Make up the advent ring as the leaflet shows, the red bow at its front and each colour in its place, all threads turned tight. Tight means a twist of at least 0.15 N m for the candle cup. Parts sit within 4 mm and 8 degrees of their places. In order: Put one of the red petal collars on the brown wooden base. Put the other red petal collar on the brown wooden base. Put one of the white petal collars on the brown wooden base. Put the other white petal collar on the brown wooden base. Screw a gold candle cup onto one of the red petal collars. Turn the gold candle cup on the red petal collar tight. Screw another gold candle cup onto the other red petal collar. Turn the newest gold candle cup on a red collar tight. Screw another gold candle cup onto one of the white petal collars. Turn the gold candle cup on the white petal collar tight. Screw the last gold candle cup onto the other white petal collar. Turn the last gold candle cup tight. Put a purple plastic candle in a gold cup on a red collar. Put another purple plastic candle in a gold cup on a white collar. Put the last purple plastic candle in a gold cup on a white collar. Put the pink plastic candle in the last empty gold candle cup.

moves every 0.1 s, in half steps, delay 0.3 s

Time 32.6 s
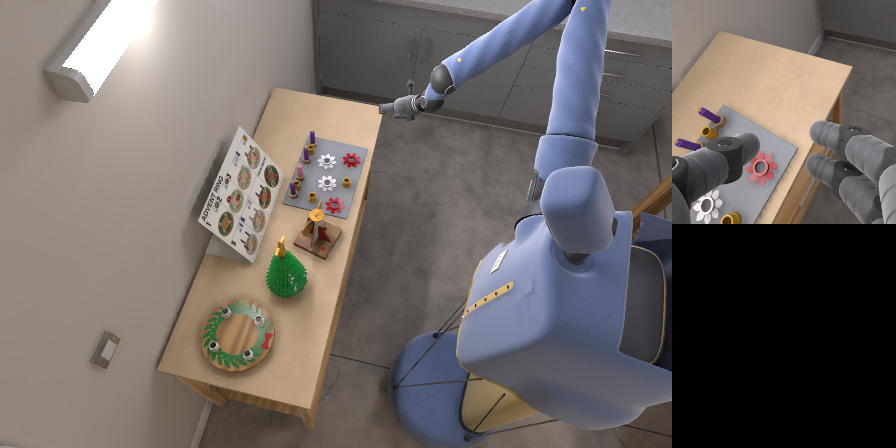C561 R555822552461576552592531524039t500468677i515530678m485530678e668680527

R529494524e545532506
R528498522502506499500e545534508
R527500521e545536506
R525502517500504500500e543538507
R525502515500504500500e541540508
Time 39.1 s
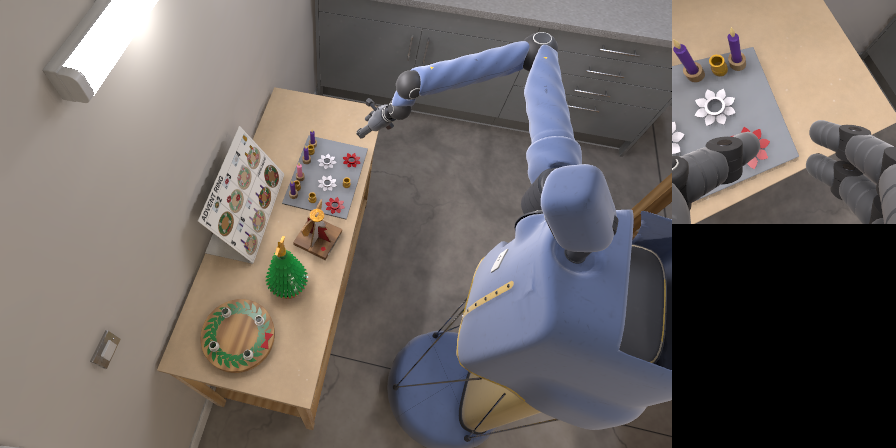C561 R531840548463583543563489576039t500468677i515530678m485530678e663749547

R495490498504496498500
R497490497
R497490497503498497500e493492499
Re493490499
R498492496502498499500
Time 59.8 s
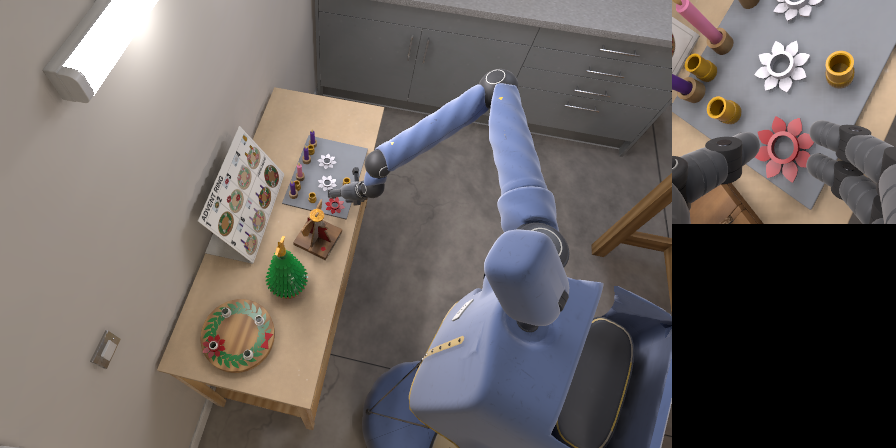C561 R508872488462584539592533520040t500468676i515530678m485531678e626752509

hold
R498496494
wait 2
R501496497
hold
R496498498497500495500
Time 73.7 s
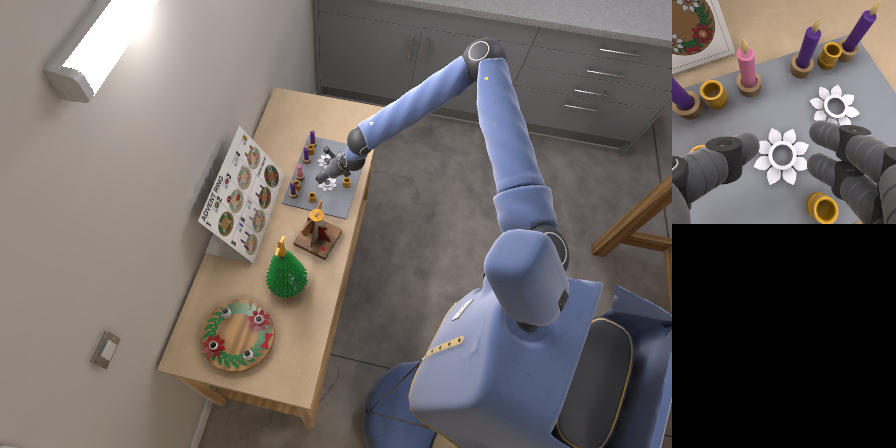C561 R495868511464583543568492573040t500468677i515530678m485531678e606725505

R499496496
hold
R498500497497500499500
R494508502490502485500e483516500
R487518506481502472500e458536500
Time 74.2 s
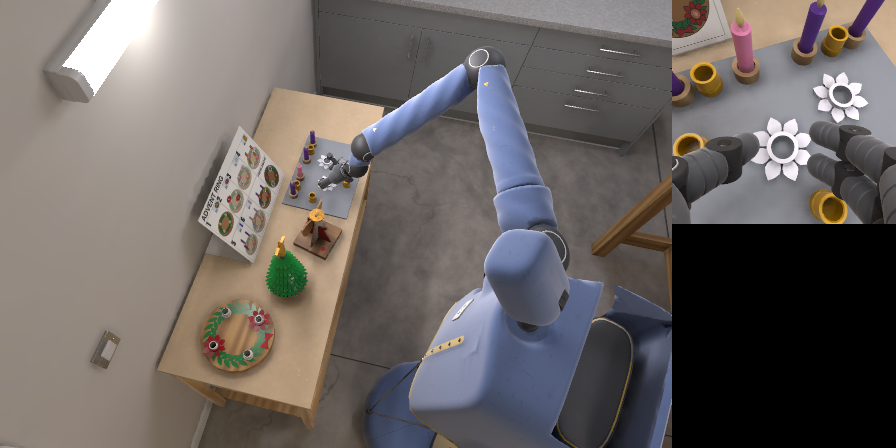C561 R496871511463582543567492573040t500468677i515530678m485531678e609730506

R482526510473502460500e437550497
R482530510468502454500e419562492
R486532505466504451500e394564483
R489534502467504452500
R492530498478504469500
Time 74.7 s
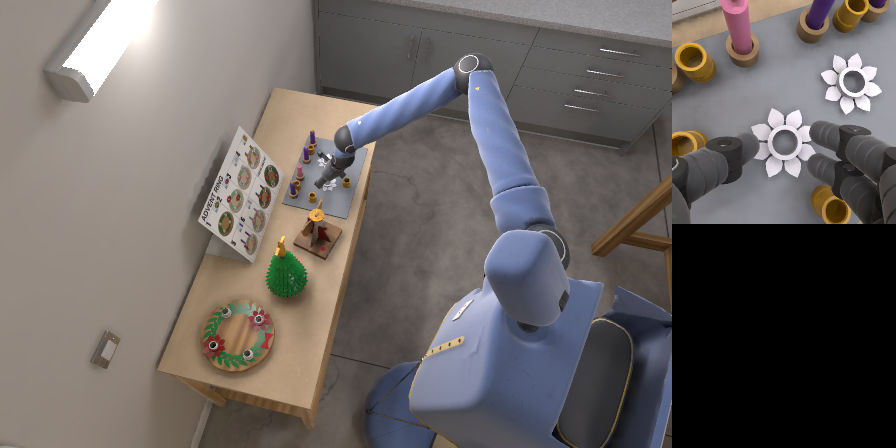C561 R494878513486595527566489575040t500468677i515530678m485531678e598739506

R497526495491502484500t500504500i500496500m500496500
R502514496t500512500i500489500m500488500
R503502498t500512500i500489500
Rt500512500i500488500m500488500
Rt500500499i500499499m500499499
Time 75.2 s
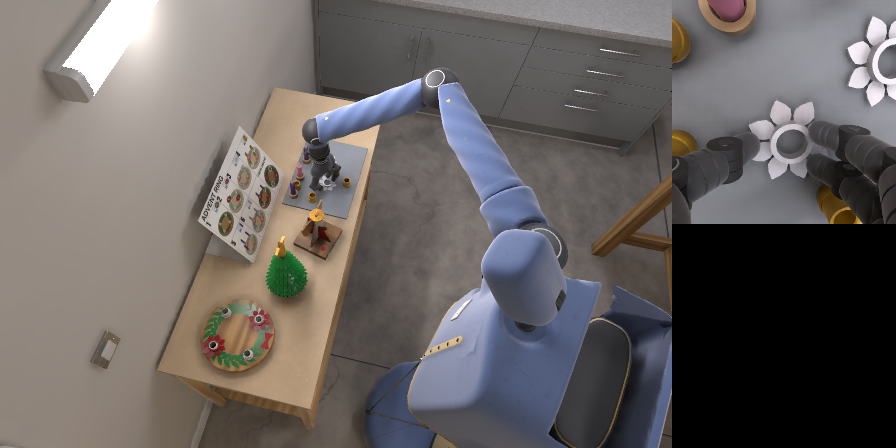C561 R492885513509599511564486575033t500471677i515527678m485528678e580746502

Rt500503498i500497498m500497498
Rt500506496i500495497m500495497
Rt500507497
Ri500494498m500494498
hold
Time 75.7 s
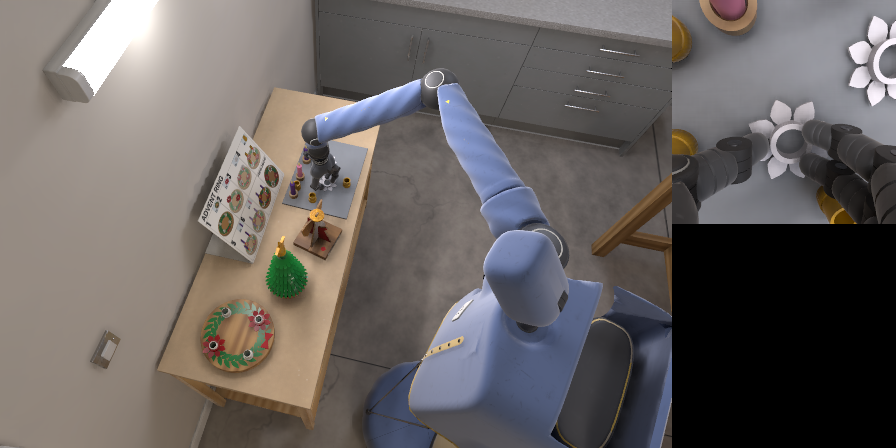C561 R493885513510599511564486575026t500476676i515524678m485525678e579746502

hold
R501482497
R498458497501500502500
R479428498508498512500
R459408497515496521500
R441400482521496534500
R429402464523496540500
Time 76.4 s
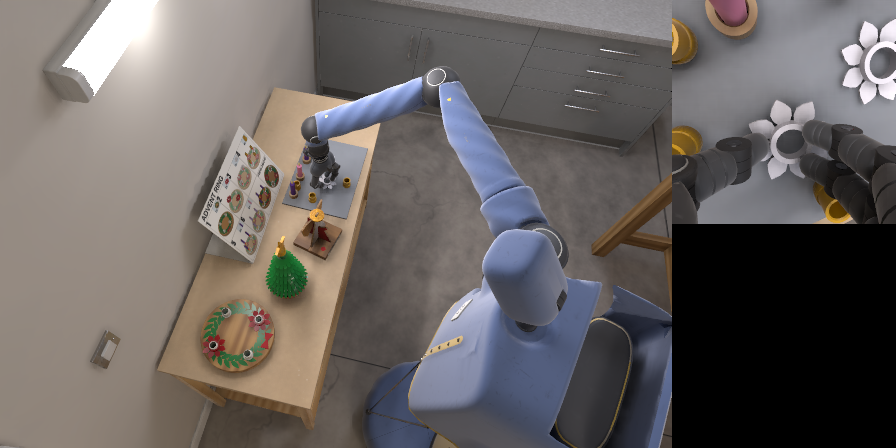C561 R491878513506599513564486575026t500476676i515524678m485525678e582742502

R422410447519494538500e524472503
R417420433512494531500
R414432421504496519500
R417442414500496510500
R416448407496496505500
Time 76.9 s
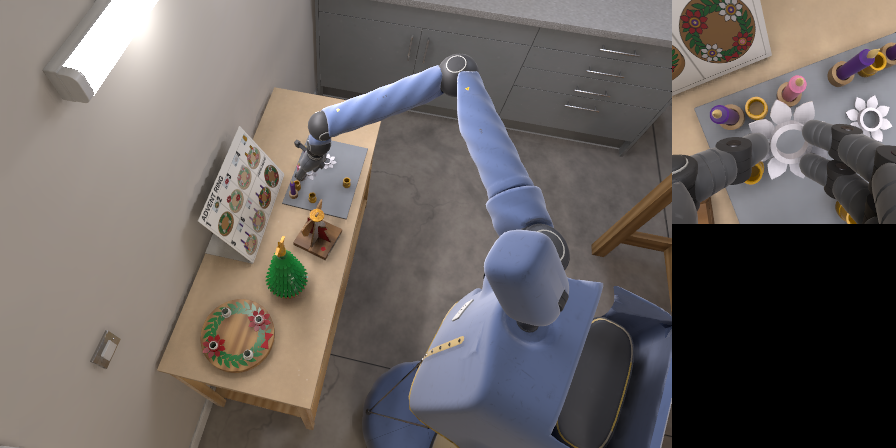C561 R471854504476593529564493576026t500476676i515524678m485525678e589733503

R421456404495496503500e424480470
R422462398495496503500e421482467
R426468396496496505500e423490466
R426474393495496503500e421496463
R428478392495496503500e421498460
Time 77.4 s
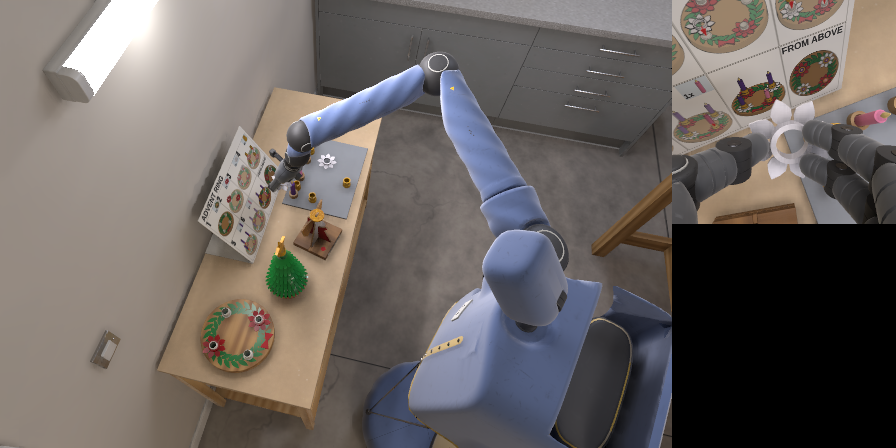C561 R450842480470592525562499578026t500476676i515524678m485525678e571727496

R430486388493496505500e422502457
R432490387493496505500
R435492385495496503500
R436496383495496503500
R440502381495496503500
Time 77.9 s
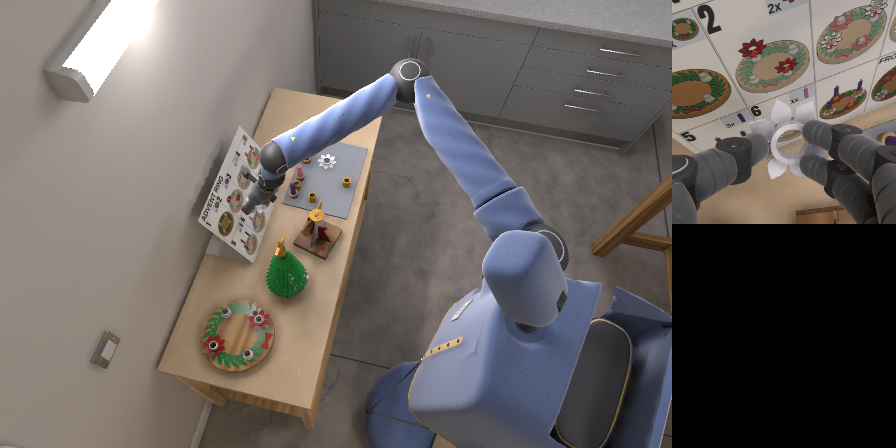C561 R430838452467592520559504580026t500476676i515524678m485525678e549725485

R443508382495496503500
R447514381493496505500e429522442
R450518382493496505500e432520440
R455526378494496502500
R459532380496496501500
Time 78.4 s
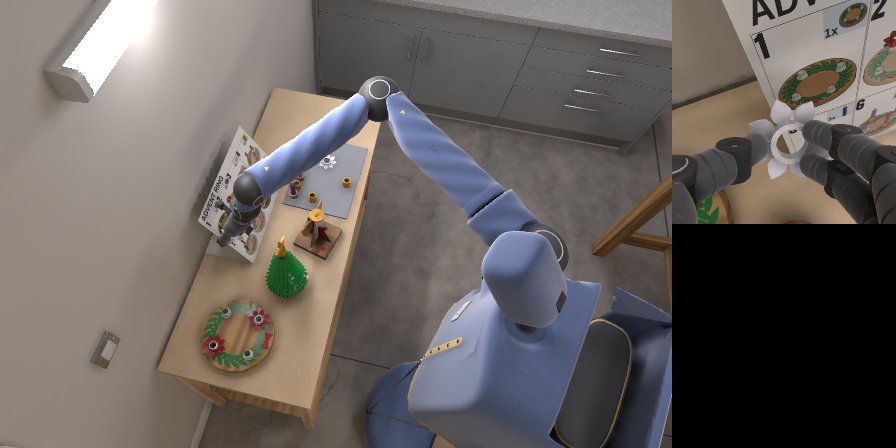C561 R414840421464592514557510582026t500476676i515524678m485525678e529729470

R465542379494496492500
R471550384496498481500
R482552400500500471500e414554387
R494554417504500463500
R506558431503502459500e423534361
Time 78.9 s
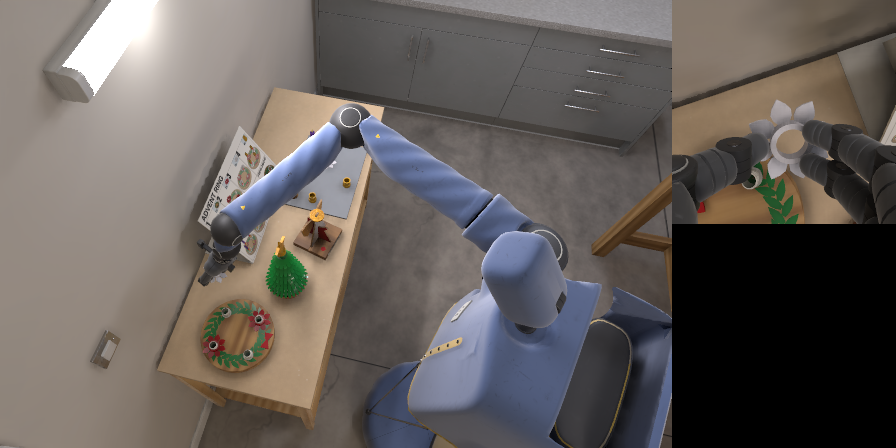C561 R404850391470595509555510583026t500476676i515524678m485525678e509736449

R520568440504502461500e431514351
R525566451506502467500e446514365
R520554472505502479500e465518407
R512538489e482508449
R507522500501500497500
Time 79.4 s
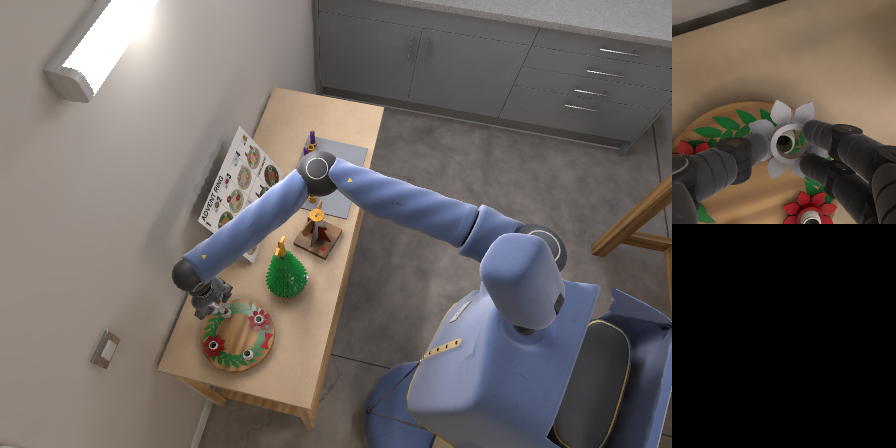C561 R406868373503599512556489582026t500476676i515524678m485525678e491743416

hold
hold
hold
hold
hold
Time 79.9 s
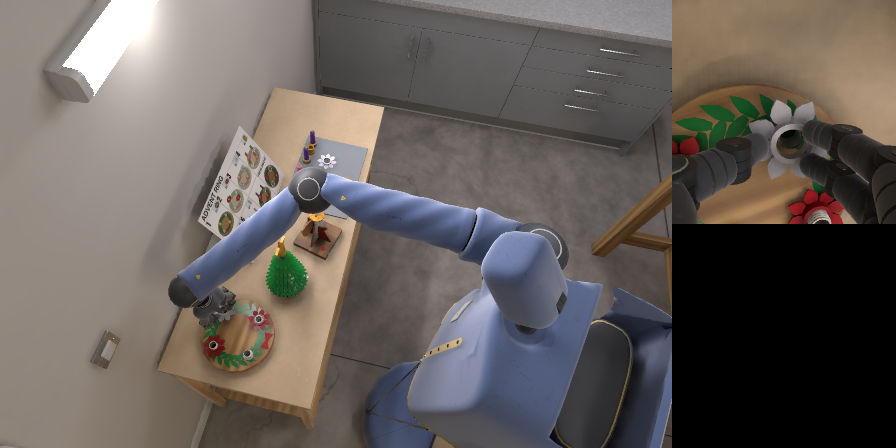C561 R408873372508599512555485582026t500476676i515524678m485525678e489744410

R504498499
hold
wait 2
R502504499
R502512499502500499500
R503520501
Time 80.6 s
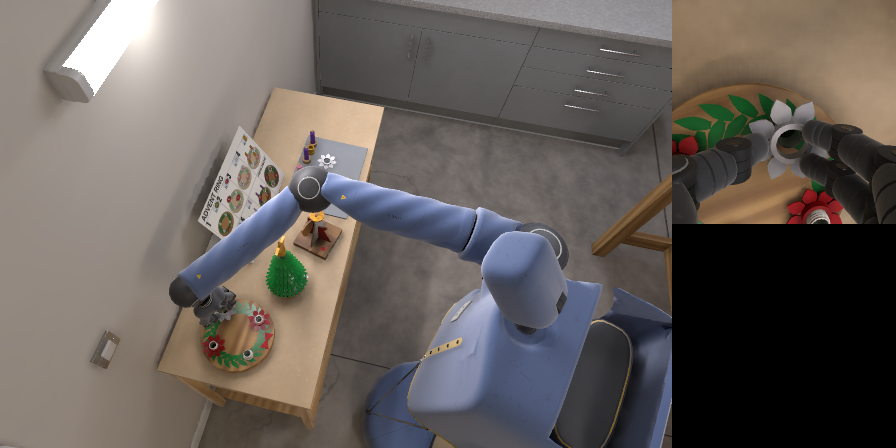C561 R408873372507599513555485582026t500476676i515524678m485525678e489744410

R502522499
R503524498
R503522498
R502512499
hold
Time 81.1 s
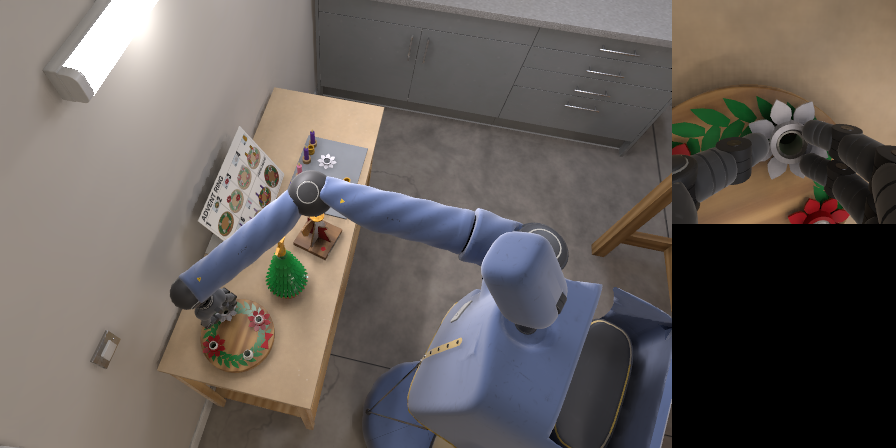C561 R408879372508599513555485582026t500476676i515524678m485525678e488747409

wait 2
Rt500503499i500497499m500497499
Rt500497500i500502500m500502500
Rt500492501i500506500m500505500
Rt500491501i500506500m500506500
Ri500505500m500505500
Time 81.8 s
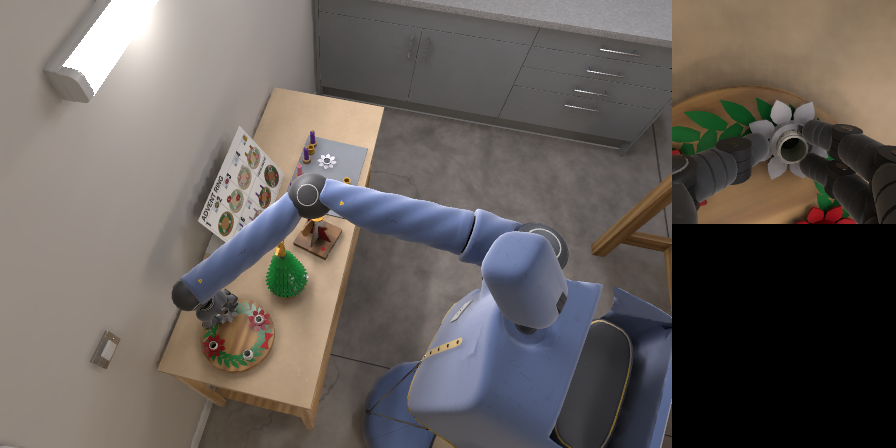C561 R408880372508599513555485582026t500476676i515525678m485525678e488749408

Rt500497500
Rm500501500
R502494499
R502478499
R500458500499500503500t500501500
R491436511498498511500
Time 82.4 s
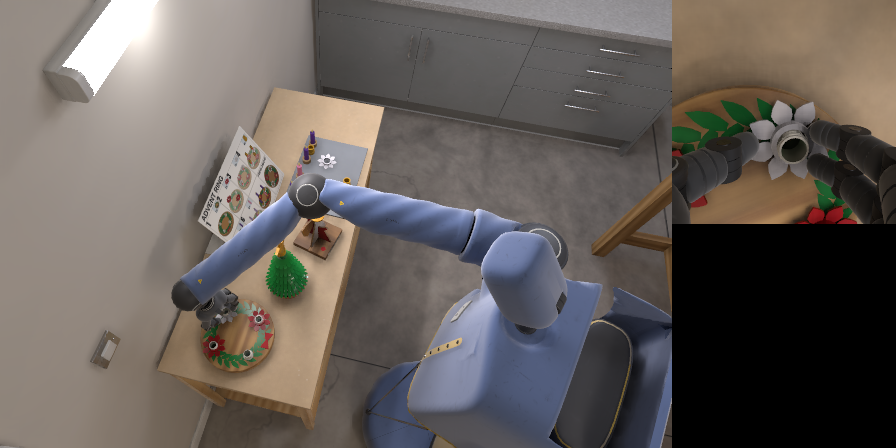C561 R408880372508599513555485582041t500467677i515531678m485531678e488749408

R484424526498498521500
R483420549497498534500e544428599
R490426560498496543500e561428620
R502430577497496546500
R510436588499496544500
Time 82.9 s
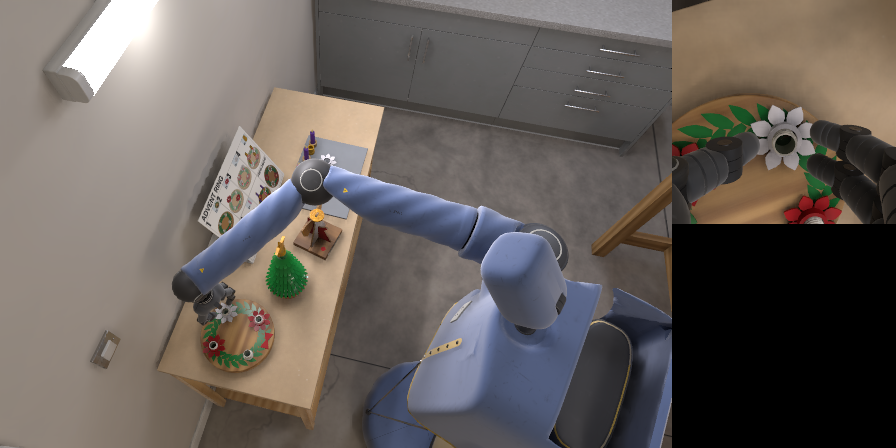C561 R405867376497599512556492583040t500468677i515531678m485531678e494735422

R517440602502498538500
R525446609505500521500
R532452617507500507500
R535458614508500502500e563468563
R541464620510502500500e565468559
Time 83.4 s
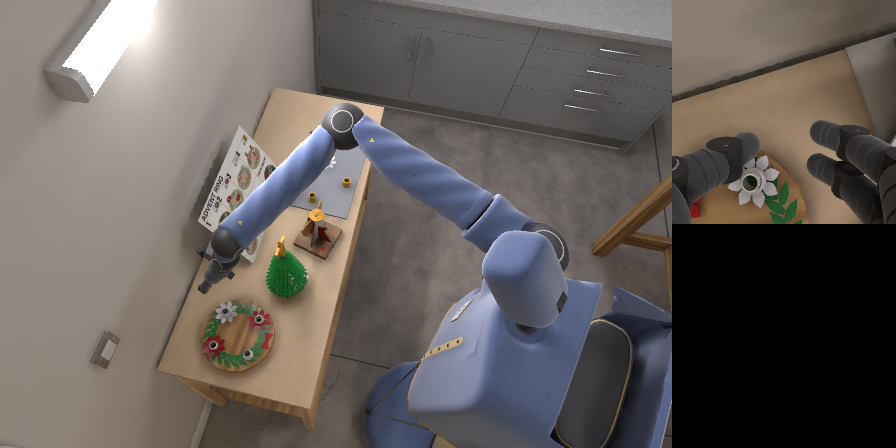C561 R405851396463592512553510584040t500468677i515531678m485531678e511724449

R547470621510502500500e567474558
R549476620510502500500
R551478620510500500500
R555484618512500499500
R556488617512502499500e569492550
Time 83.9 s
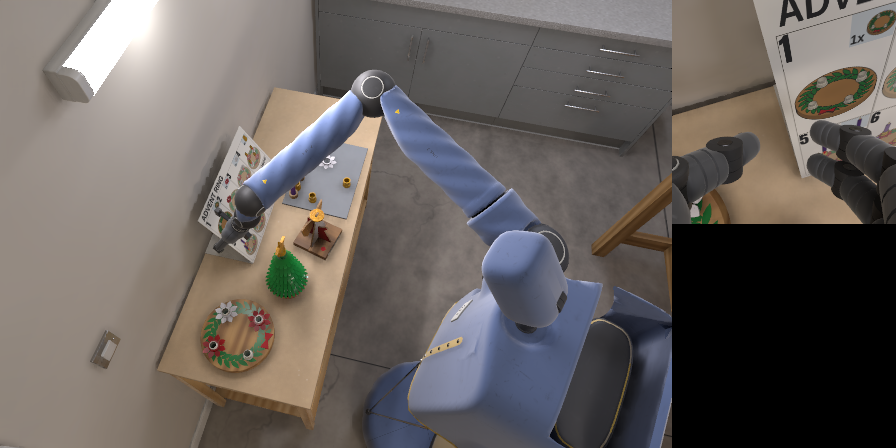C561 R416841431459589520553506584040t500468677i515531678m485531678e534713470

R558490616512502499500e569494547
R561494613509502499500e575498548
R564500614509502499500e576504547
R565500615509502499500e574506544
R566504613511502498500e574510541
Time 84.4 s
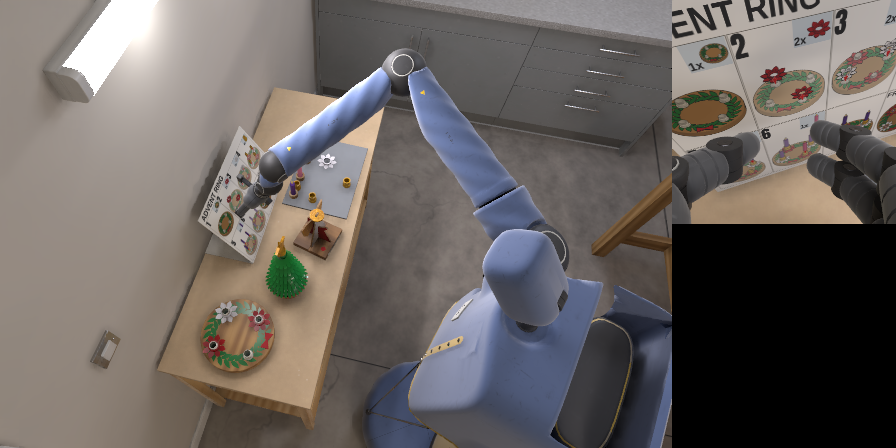C561 R431838463459587528554498584040t500468677i515531678m485531678e554711484

R568508609511502498500e576514540
R569512608510500500500e578518539
R574514607510500500500e578518536
R575520601509502499500e573522532
R575526599509502499500e574538534
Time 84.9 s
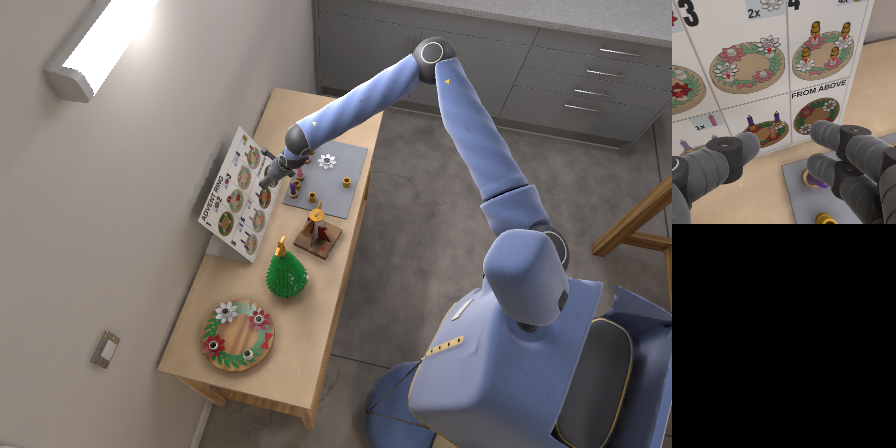C561 R448840494461585535555491583040t500468677i515531678m485531678e575712494

R578532595508502497500e591578544
R581540590508502497500e609614549
R587550588509502496500e608618540
R589560577509502496500e589582524
R586568557508502497500e570552513
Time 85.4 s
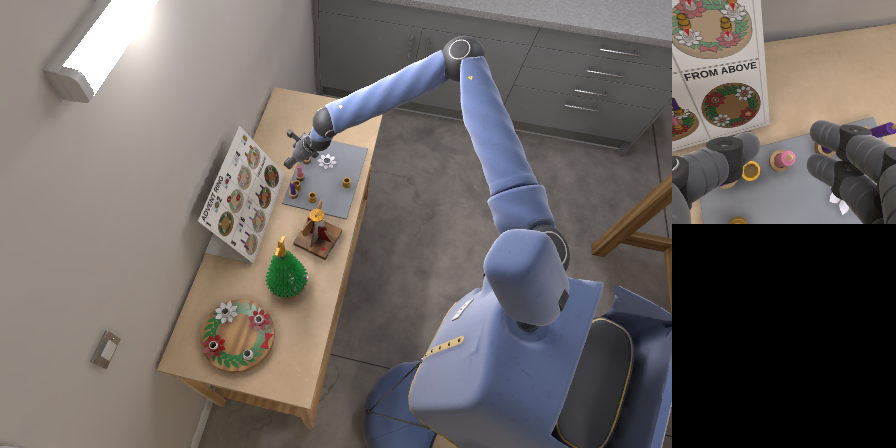C561 R468847521463583542555484582040t500468677i515531678m485531678e598726504

R579572533e557542509
R568574514506500501500e546540507
R546558500
R525538495
R508514494
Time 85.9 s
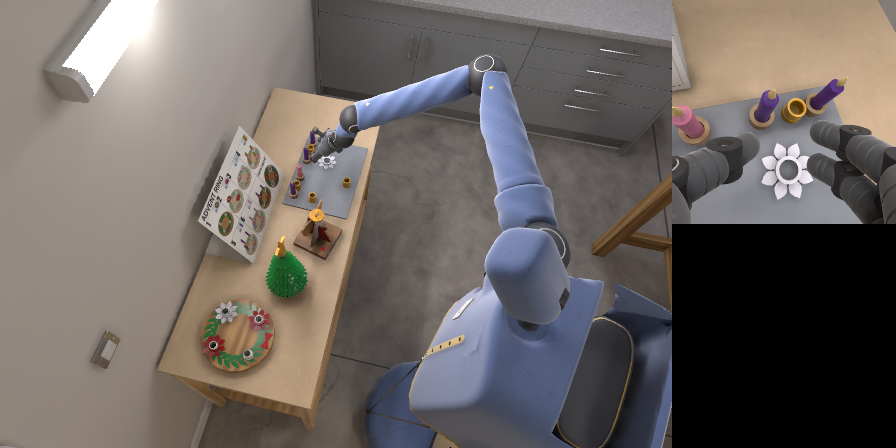C561 R490865537465581547556478580040t500468677i515531678m485531678e617741508

R502500496
hold
hold
hold
hold
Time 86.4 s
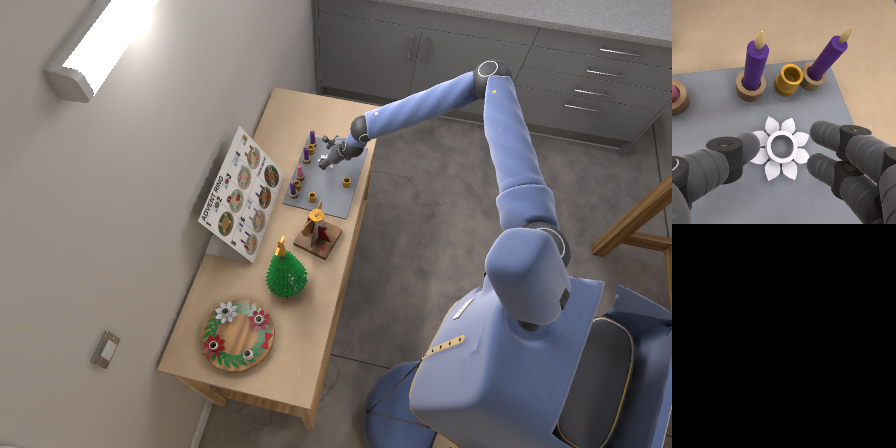C561 R494872537465580548556477580040t500468677i515531678m485531678e619743508

R498496497
hold
hold
hold
R498506504488502486500
R494518512476502473500
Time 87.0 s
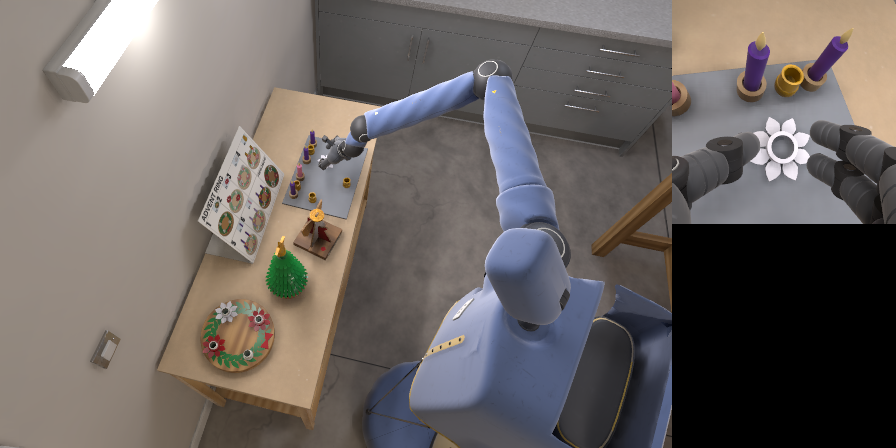C561 R494872537465581548556477580040t500468677i515531678m485531678e618743508

R486524515468502461500
R487528514465504456500
R490526510465504456500
R493526507466504458500
R495526503477502470500
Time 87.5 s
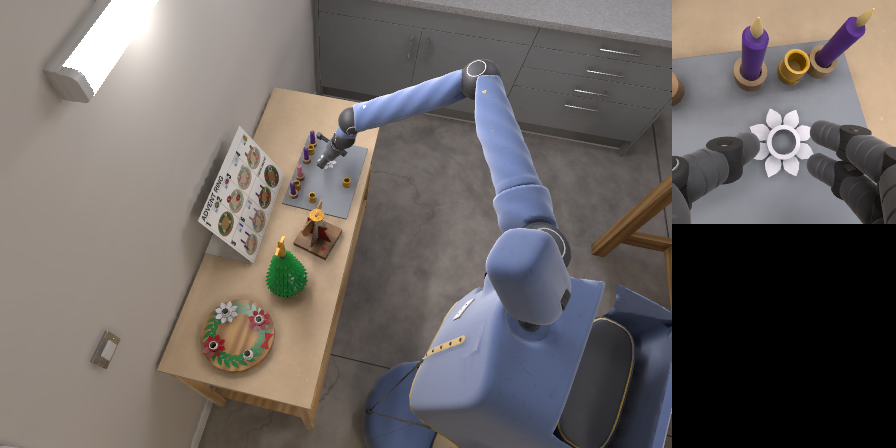C561 R493877539482593533552481583040t500468677i515531678m485531678e599742506

R498524497490502485500t500503500i500496500m500496500
R502514496t500512500i500488500m500488500
Rt500512500i500488500m500488500
R501498497500500500500t500512500i500487500m500488500
R499500496t500500499i500499499m500499499
